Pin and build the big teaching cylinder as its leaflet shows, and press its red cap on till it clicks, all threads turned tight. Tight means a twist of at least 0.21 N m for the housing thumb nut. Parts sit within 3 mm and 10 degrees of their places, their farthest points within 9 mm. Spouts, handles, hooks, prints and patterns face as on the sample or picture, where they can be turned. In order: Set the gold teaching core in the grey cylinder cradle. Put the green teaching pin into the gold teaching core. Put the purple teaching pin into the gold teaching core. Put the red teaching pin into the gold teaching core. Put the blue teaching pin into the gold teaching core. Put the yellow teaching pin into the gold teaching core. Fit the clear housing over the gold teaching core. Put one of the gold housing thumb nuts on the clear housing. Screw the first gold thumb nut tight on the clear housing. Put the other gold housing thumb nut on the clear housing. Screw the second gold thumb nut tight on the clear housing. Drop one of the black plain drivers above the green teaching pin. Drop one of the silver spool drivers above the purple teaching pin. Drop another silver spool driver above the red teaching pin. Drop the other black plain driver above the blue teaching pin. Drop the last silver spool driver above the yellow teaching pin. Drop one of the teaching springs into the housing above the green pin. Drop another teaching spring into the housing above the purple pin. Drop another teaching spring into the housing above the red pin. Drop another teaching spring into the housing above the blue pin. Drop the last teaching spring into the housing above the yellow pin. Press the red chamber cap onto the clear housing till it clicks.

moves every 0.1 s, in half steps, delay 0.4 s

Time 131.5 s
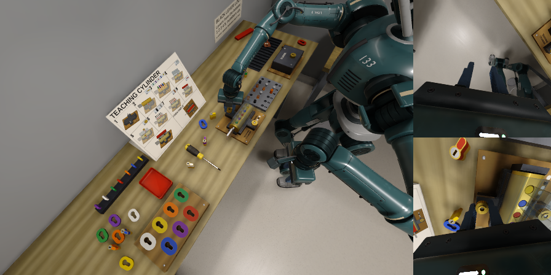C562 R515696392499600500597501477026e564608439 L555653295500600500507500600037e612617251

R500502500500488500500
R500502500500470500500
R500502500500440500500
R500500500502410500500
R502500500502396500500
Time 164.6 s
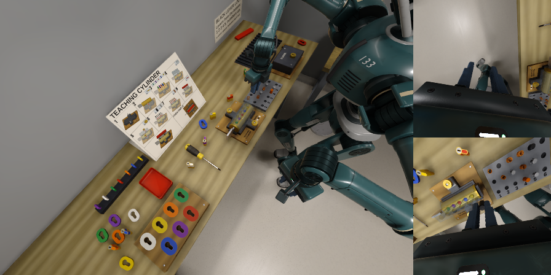C562 R541668397501600501577499564012e573590463 L553655285500600500456500590037e617619251

R451508431
R467518457
R484526480
R494518496
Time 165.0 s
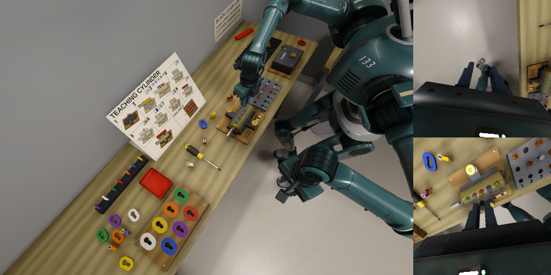C562 R530668381501600501577499564012e567596443 L553655285500600500456500590037e617619251

R498508500
hold
R500500500
hold
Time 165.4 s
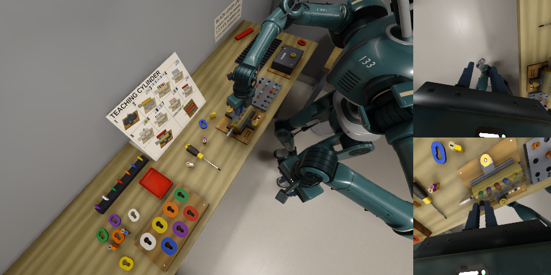C562 R523672371500600501577500564012e566602431 L553655285500600500456500590037e617619251

R498502500
R496504500
R496506502
R496504502
R498506502
R500508500
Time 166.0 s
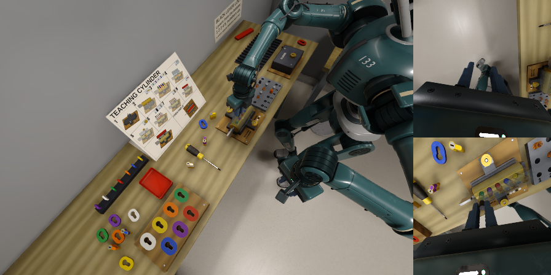C562 R522672371500600500577500564012e566603430 L553655285500600500456500590037e617619251

R500512500
R500512500
R500510500
R500510500
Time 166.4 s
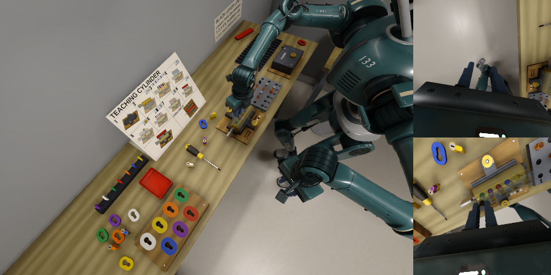C562 R522673371500600500577500564012e566604430 L553655285500600500456500590037e617619251

R500510500
R500508500498498500510
R500506498498498500509
R500502500500500500500
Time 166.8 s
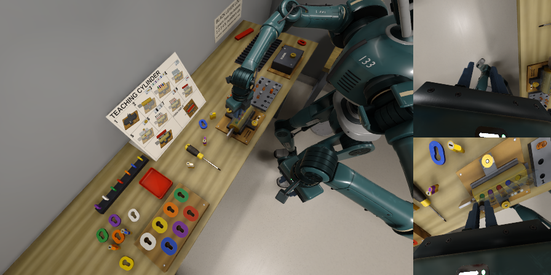C562 R522676371500600501577500564012e566605430 L553655285500600500456500590037e617619251

hold
hold
hold
R504486504
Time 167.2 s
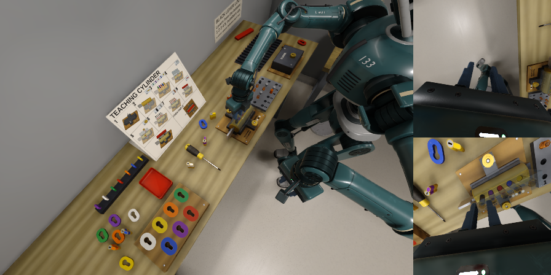C562 R522677371500600500576500565021e565606430 L553655285500600500456500590037e617619251

R510476516
R529478543
R549490571e508454586
R562496589
R568498593
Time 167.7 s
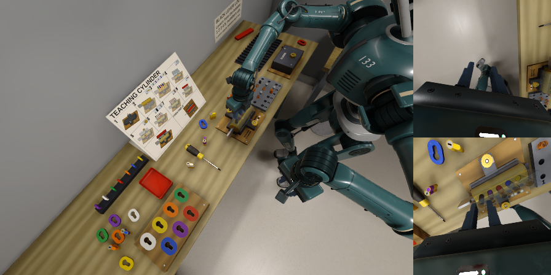C562 R522676372500600500577500564021e565605431 L552655285500600500456500590037e617619251

R568500591
R566502593
R564502593502500498500
R566502593
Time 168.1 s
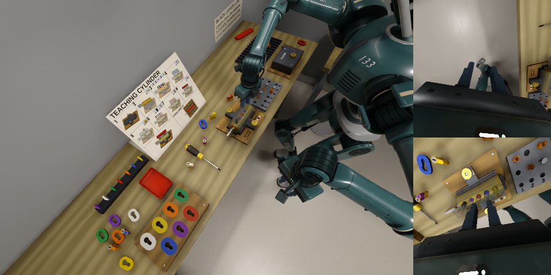C562 R533673387499600500577501564021e567596446 L553655285500600500456500590037e617618251

R566506591
R562514587
R549538571
R531564547e511520530
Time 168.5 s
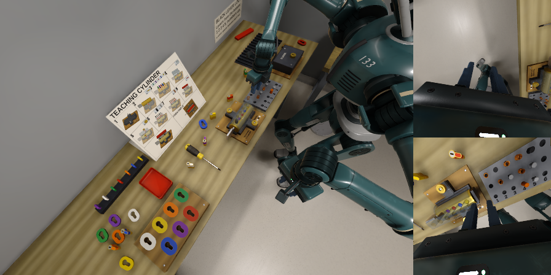C562 R547674406500600500577500564021e574591467 L553655285500600500456500590037e617618251

R516582524
R504586508e476548494
R500570500e478558500
R498548500e486544502
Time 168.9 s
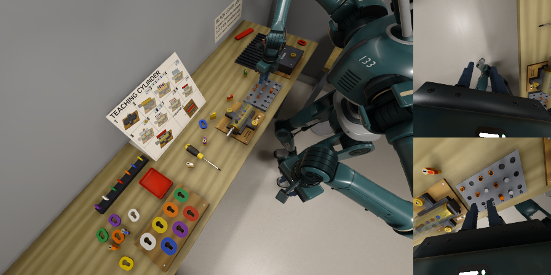C562 R558677420500600500577500564021e583591484 L553655285500600500456500590037e617618251

R500522500
hold
hold
hold
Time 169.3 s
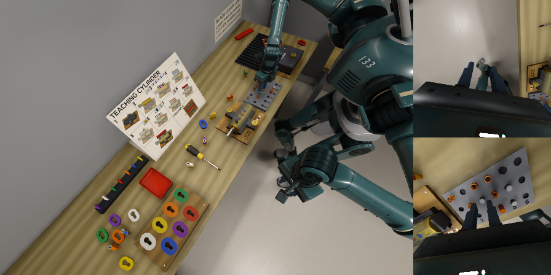C562 R560694423501600500576499564021e580600485 L553655285500600500456500590037e617619251

R500506500
R502514500502502500500
R502520500
R500520500500500500500
R500516500
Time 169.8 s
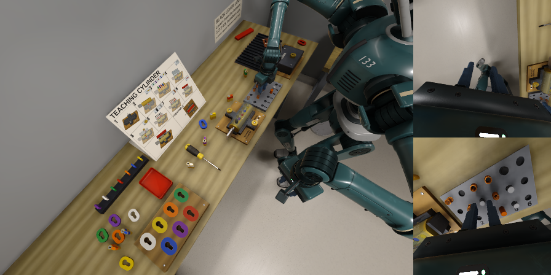C562 R560697423500600500577499564021e579603485 L553655285500600500456500590037e617619251

R500510500
hold
hold
R500500500500500500479
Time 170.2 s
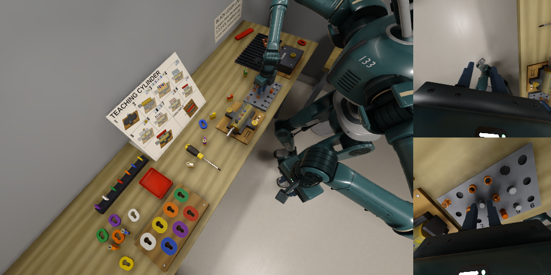C562 R561700423500600501577499564021e578605484 L553655285500600500456500590037e617619251

hold
hold
hold
hold
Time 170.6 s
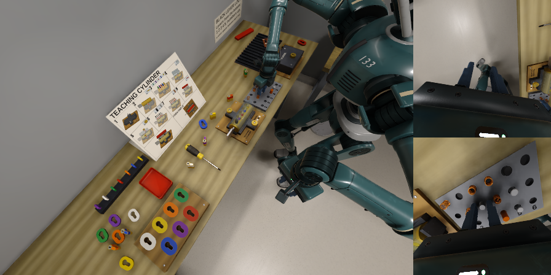C562 R561701423500600501577499564021e578605483 L553655285500600500456500590037e617619251

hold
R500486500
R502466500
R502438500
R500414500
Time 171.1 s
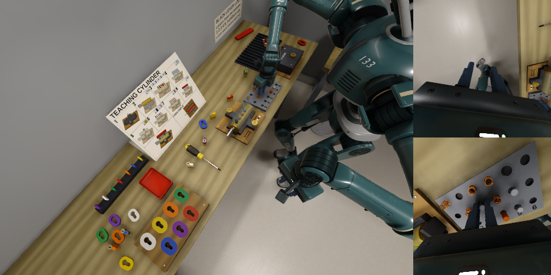C562 R561701423500600501577499564012e578605483 L553655285500600500456500590037e617619251

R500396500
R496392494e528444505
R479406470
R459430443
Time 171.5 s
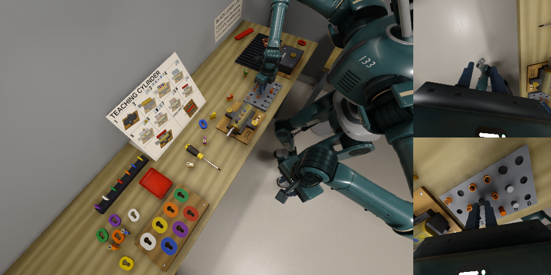C562 R561695423500600501577499564012e580602485 L553655285500600500456500590037e617619251

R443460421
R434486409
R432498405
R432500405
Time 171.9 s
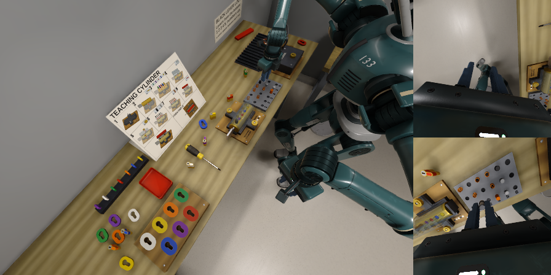C562 R559673421500600501577499564013e584591486 L553655285500600500456500590037e617618251

R432502405
R432502407498498502500
R434504411
R441506421
